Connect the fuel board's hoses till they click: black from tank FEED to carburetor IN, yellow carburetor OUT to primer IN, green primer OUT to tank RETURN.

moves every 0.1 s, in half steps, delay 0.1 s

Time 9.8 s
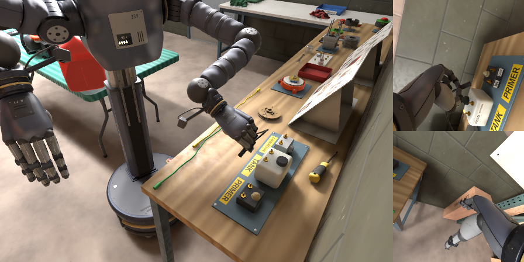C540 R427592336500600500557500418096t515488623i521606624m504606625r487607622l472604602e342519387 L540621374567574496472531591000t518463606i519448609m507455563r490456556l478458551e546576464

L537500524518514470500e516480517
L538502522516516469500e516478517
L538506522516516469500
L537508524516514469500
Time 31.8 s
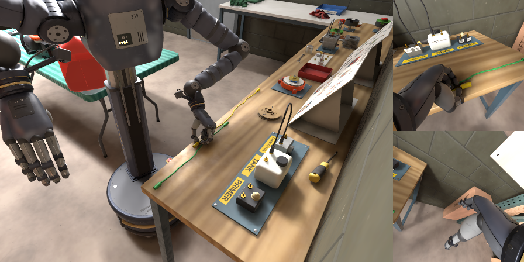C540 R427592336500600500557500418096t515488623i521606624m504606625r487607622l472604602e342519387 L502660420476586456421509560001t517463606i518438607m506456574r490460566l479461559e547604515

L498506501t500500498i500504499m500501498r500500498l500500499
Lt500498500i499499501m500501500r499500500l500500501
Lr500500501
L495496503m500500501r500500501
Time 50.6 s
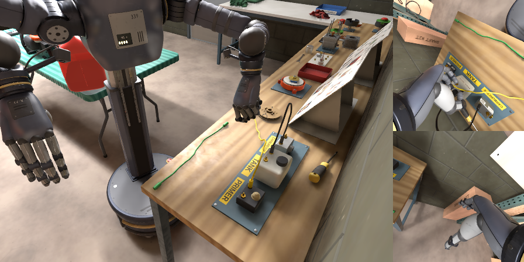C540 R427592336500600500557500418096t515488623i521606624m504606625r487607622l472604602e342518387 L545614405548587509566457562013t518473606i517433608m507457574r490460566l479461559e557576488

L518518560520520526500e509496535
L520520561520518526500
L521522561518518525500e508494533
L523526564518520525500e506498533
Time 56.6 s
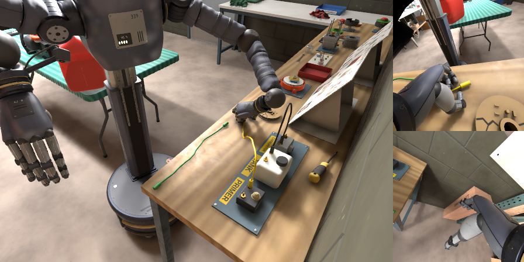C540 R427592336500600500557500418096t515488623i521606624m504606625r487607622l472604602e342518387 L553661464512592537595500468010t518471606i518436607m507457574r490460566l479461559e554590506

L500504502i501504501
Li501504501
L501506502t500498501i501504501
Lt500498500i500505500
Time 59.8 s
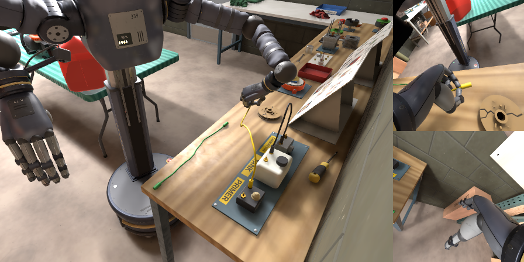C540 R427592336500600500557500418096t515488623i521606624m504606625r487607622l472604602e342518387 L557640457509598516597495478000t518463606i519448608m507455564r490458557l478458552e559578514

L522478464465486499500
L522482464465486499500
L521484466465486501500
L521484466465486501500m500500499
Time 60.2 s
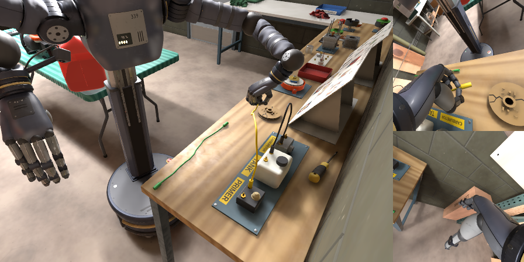C540 R427592336500600500557500418096t515488623i521606624m504606625r487607622l472604602e342518387 L562635447508599488599491492000t518463606i519448608m507455563r490457556l478458551e559576520

L521486466465486499500
L522488464465486499500
L522492464465486501500
L522492464465486501500
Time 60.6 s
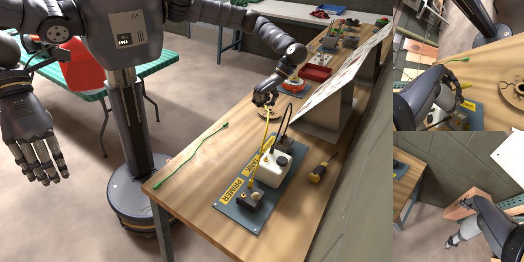C540 R427592336500600500557500418096t515488623i521606624m504606625r487607622l472604602e342518387 L566633440510594467599490503000t518463606i519448608m507455562r490457556l478458551e558576525

L521494466465486499500
L519494466465488499500
L519496466465488501500
L522496464465486501500e497502514
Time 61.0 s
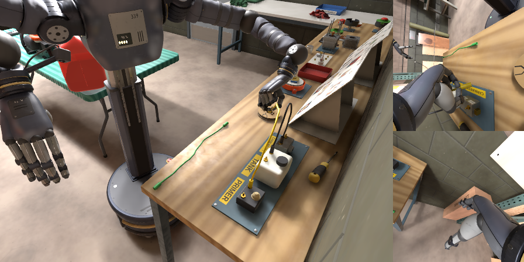C540 R427592336500600500557500418096t515488623i521606624m504606625r487607622l472604602e342518387 L570631431514583445599493515000t518463606i519448608m507455562r490457556l478458551e557577528

L522498464465486499500e495506513
L521498466465486499500
L519502466465486501500
L521502466463486501500
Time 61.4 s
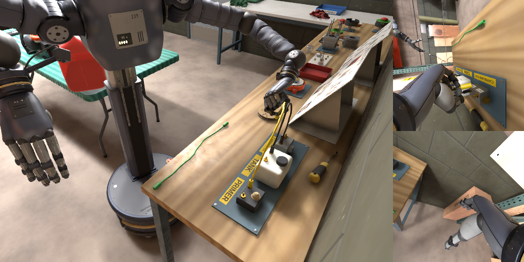C540 R427592336500600500557500418096t515488623i521606624m504606625r487607622l472604602e342518387 L575630423520566428596499527000t518463606i519448608m507455562r490457556l478458551e556580530

L521504466465486499500
L519504466465486499500e481554495
L519506468467486500500e473564491
L515510473471488501500i501506496e470566486
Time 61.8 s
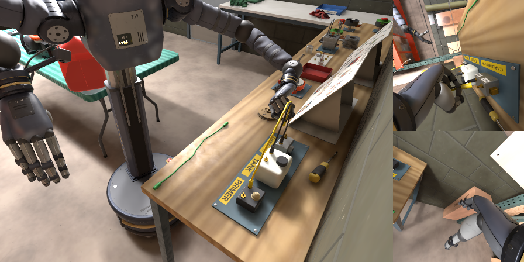C540 R427592336500600500557500418096t515488623i521606624m504606625r487607622l472604602e342519387 L581630415529544415593508536000t518463606i519448608m507455562r490457556l478458551e552591529

L512506478477490500500i501506497e475554485
L508506485484492500500e480540489
L506504493490496498500
hold
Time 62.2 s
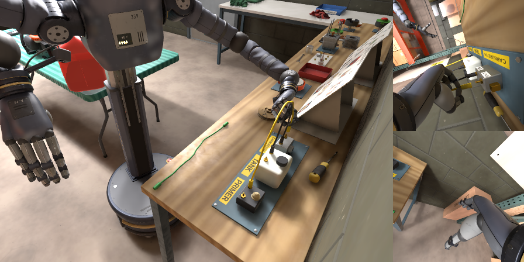C540 R427592336500600500557500418096t515488623i521606624m504606625r487607622l472604602e342518387 L582631412533535412591512539000t518463606i519448608m507455562r490457556l478458551e547600526

L498500500
hold
hold
hold
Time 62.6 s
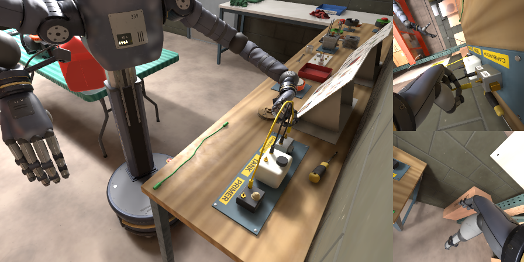C540 R427592336500600500557500418096t515488623i521606624m504606625r487607622l472604602e342518387 L582631412533535412591512539000t518463606i519448608m507455562r490457556l478458551e547600526

hold
hold
hold
hold
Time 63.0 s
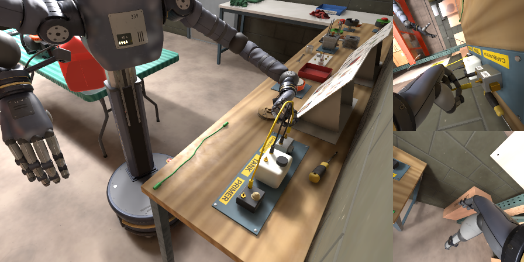C540 R427592336500600500557500418096t515488623i521606624m504606625r487607622l472604602e342518387 L582631412533535412591512539000t518463606i519448608m507455562r490457556l478458551e547600526

hold
hold
hold
hold
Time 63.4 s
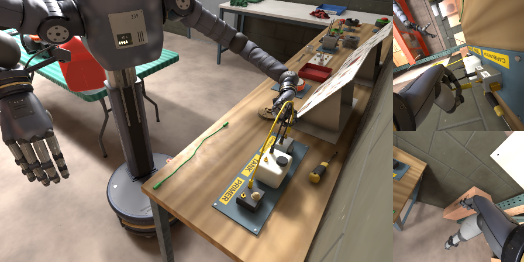C540 R427592336500600500557500418096t515488623i521606624m504606625r487607622l472604602e342518387 L582631412533535412591512539000t518463606i519448608m507455562r490457556l478458551e547600526

hold
hold
hold
hold
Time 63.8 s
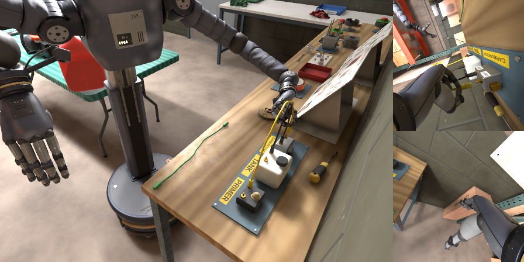C540 R427592336500600500557500418096t515488623i521606624m504606625r487607622l472604602e342518387 L582631412533535412591512539000t518463606i519448608m507455562r490457556l478458551e547600526

hold
hold
hold
hold
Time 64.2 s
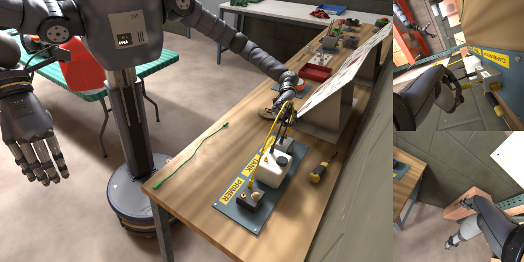C540 R427592336500600500557500418096t515488623i521606624m504606625r487607622l472604602e342518387 L582631412533535412591512539000t518463606i519448608m507455562r490457556l478458551e547600526

hold
hold
hold
hold
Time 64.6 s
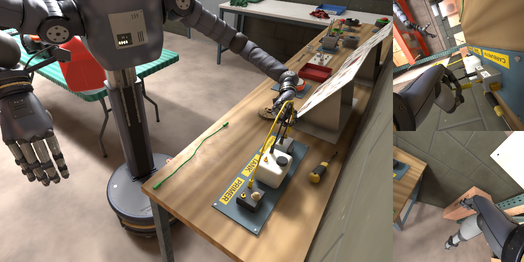C540 R427592336500600500557500418096t515488623i521606624m504606625r487607622l472604602e342518387 L582631412533535412591512539000t518463606i519448608m507455562r490457556l478458551e547600526

hold
hold
hold
hold
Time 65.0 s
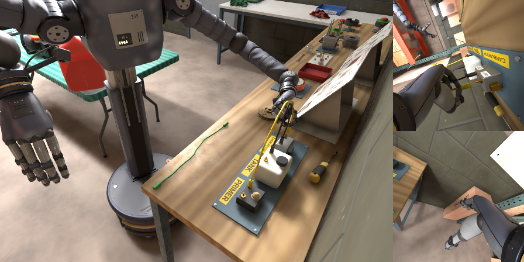C540 R427592336500600500557500418096t515488623i521606624m504606625r487607622l472604602e342518387 L582631412533535412591512539000t518463606i519448608m507455562r490457556l478458551e547600526

hold
hold
hold
hold
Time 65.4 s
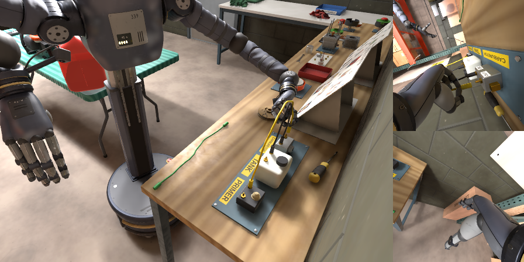C540 R427592336500600500557500418096t515488623i521606624m504606625r487607622l472604602e342518387 L582631412533535412591512539000t518463606i519448608m507455562r490457556l478458551e547600526

hold
hold
hold
hold
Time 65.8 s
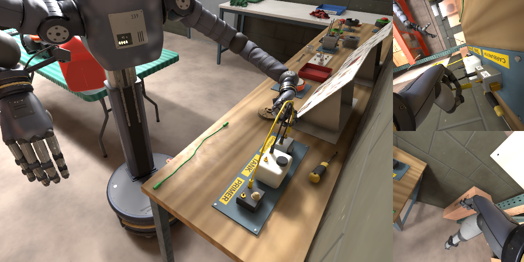C540 R427592336500600500557500418096t515488623i521606624m504606625r487607622l472604602e342518387 L582631412533535412591512539000t518463606i519448608m507455562r490457556l478458551e547600526

hold
hold
hold
hold
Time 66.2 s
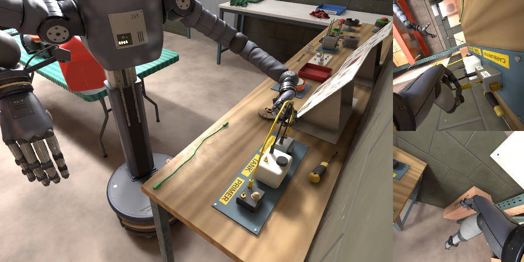C540 R427592336500600500557500418096t515488623i521606624m504606625r487607622l472604602e342518387 L582631412533535412591512539000t518463606i519448608m507455562r490457556l478458551e547600526

hold
hold
hold
hold
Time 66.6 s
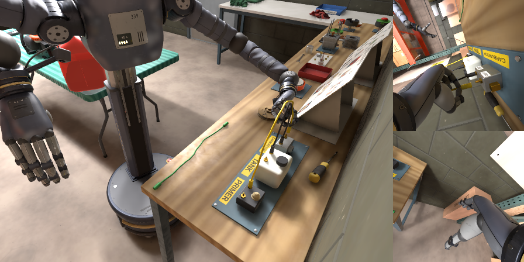C540 R427592336500600500557500418096t515488623i521606624m504606625r487607622l472604602e342518387 L582631412533535412591512539000t518463606i519448608m507455562r490457556l478458551e547600526

hold
hold
hold
hold
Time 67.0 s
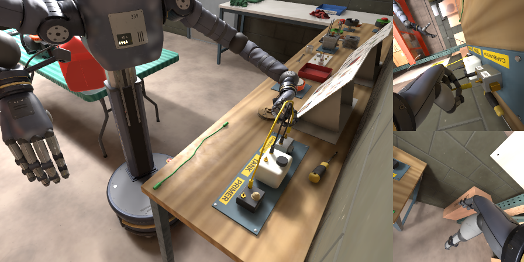C540 R427592336500600500557500418096t515488623i521606624m504606625r487607622l472604602e342518387 L582631412533535412591512539000t518463606i519448608m507455562r490457556l478458551e547600526

hold
hold
hold
hold
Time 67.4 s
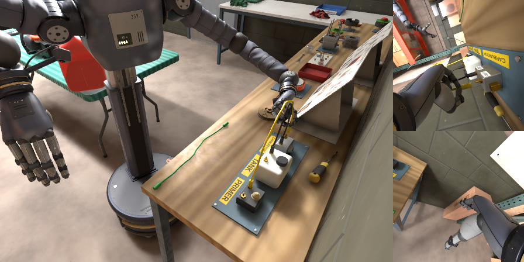C540 R427592336500600500557500418096t515488623i521606624m504606625r487607622l472604602e342518387 L582631412533535412591512539000t518463606i519448608m507455562r490457556l478458551e547600526

hold
hold
hold
hold
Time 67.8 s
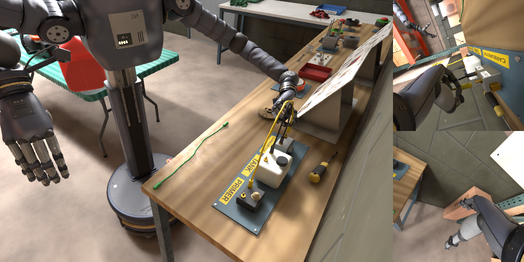C540 R427592336500600500557500418096t515488623i521606624m504606625r487607622l472604602e342518387 L582631412533535412591512539000t518463606i519448608m507455562r490457556l478458551e547600526

hold
hold
hold
L500504502502506507500
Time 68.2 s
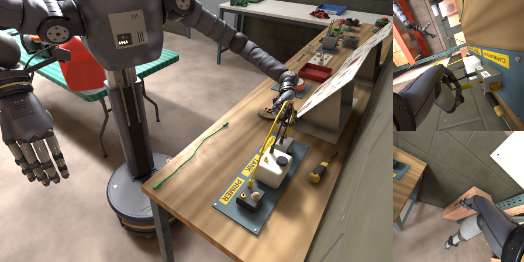C540 R427592336500600500557500418096t515488623i521606624m504606625r487607622l472604602e342518387 L582631412533535412591512539000t518463606i519448608m507455562r490457556l478458551e547600526

L498510501505512514500e498512475
L498514500e494518476
L498514500503504503500e491518485
L500512502e492514492
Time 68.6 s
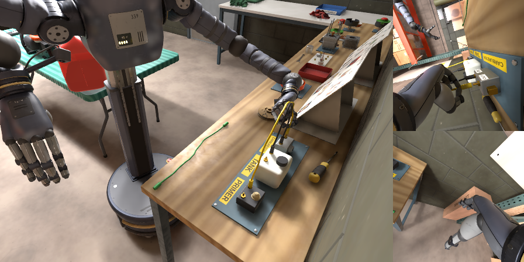C540 R427592336500600500557500418096t515488623i521606624m504606625r487607622l472604602e342518387 L582634412526539412593517534000t518463606i519448608m507455562r490457556l478458551e546602522

L500512502e491514494
L500518502e489514495
L499526504t501494497e489516495
L499532504t502492496i502508495e487518493
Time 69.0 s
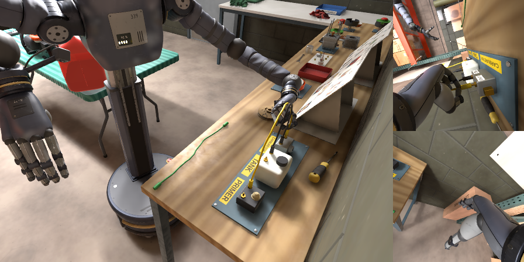C540 R426592336500600500557500418096t515488623i521606624m504606625r487607622l472604602e342518387 L581636412526539411593516534000t516463606i519448608m507455562r490457556l478458551e544605521

L501536504t502491496e485520492
L500544506t503491495i502510493e487518493
L502546509t504490495i503512493e491514496
L502538507t505490495i503513492e493508496
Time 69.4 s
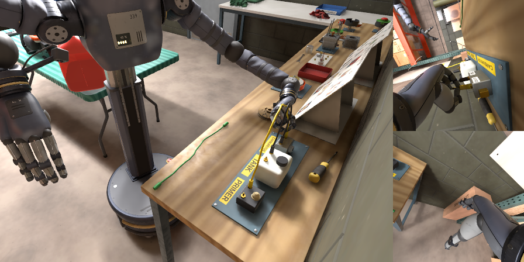C540 R426592336501600500557500418096t515488623i521606624m504606625r487607622l472604602e342519387 L581638412526537411593517534000t513461605i519447609m507455562r490457556l478458551e543608519

L501532504e496504499
L501512502
L502494499
L502488499i503513491
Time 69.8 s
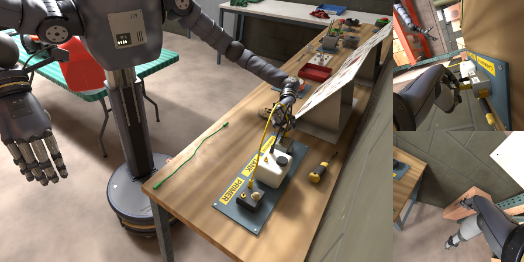C540 R427592336500600500557500418096t515488623i521606624m504606625r487607622l472604602e342519387 L581638412525540412593516534000t514461605i519448609m507455562r490457556l478458551e543607520

L502486500
hold
hold
hold
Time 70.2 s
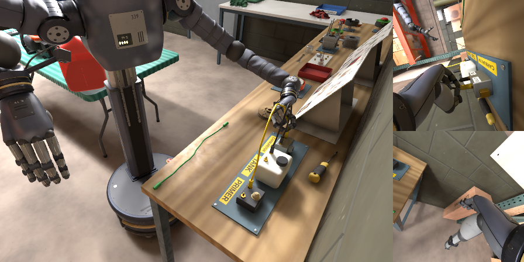C540 R427592336500600500557500418096t515488623i521606624m504606625r487607622l472604602e342519387 L581638412525540412593517534000t514461605i519449609m507455562r490457556l478458551e543607521

Lt505489495
hold
hold
Lt505490495
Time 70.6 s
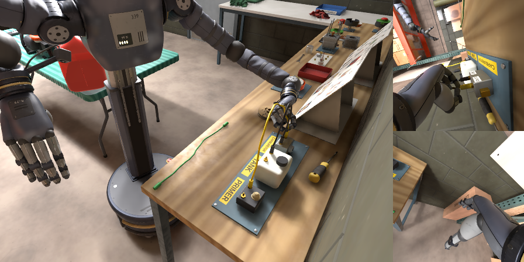C540 R427592336500600500557500418096t515488623i521606624m504606625r487607622l472604602e342518387 L581637412525539412593517534000t514461605i519449609m507455562r490457556l478458551e543607521

Lt504495497i501505494m500500502r500501501l501501501
L499492504t503505501i499493498m499501507r500503504l501503503
L497488514t503511501i498485499m499501507r500502508l501502507
L488484538500500500500t502512502i498484500m500501509r500501507
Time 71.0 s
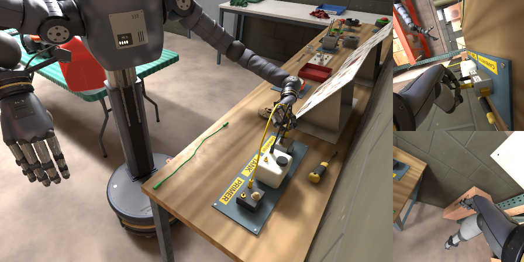C540 R427592336500600500557500418096t515488623i521606624m504606625r487607622l472604602e342518387 L582635413526538411593517534002t517466606i519442607m506456568r490460561l479461555e543606522

L478490562l500500504e486498564
L471470550t500503500i500497500m500501504r500500502l500500502e486494562
L469446523m500500502r500500502e497480551
L466428506502496500500i500501500r500500501e509464546
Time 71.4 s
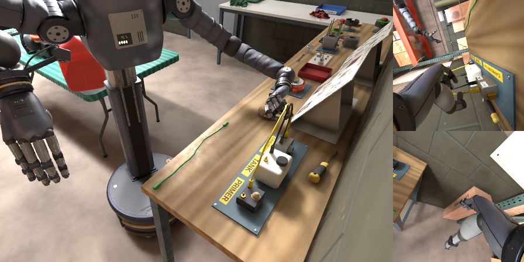C540 R427592336500600500557500418096t515488623i521606624m504606625r487607622l472604602e342518387 L575626422526539412592516535014t517473606i518433607m506457574r490460566l478461559e542604534

L461424498506492501500e513454545
L462430494512486503500e521442540
L469440492515480506500e527430532
L471454491516476508500
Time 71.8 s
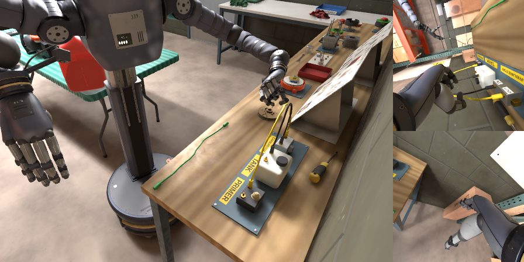C540 R427592336500600500557500418096t515488623i521606624m504606625r487607622l472604602e342519387 L568613421535548420587515547014t517473606i517433607m507456575r490460566l479461559e546591543

L474462487518474509500
L474472487518474509500
L474478489516476510500
L473484491515476512500
